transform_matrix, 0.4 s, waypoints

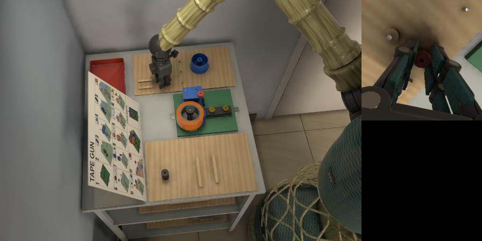R 711 -535 27, 1 0 -100, -38 93 -1, 21. Base. Camera 682 320 1286, -2 -46 -89, -100 7 -1
matrix: -0.925 -0.380 0.010 0.711 -0.380 0.925 -0.002 -0.535 -0.009 -0.006 -1.000 0.027; gripper: 0.021
base: 0.000 0.000 0.000

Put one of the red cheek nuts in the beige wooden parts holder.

matrix: -0.927 -0.376 0.009 0.710 -0.376 0.927 -0.001 -0.534 -0.007 -0.004 -1.000 0.022; gripper: 0.033
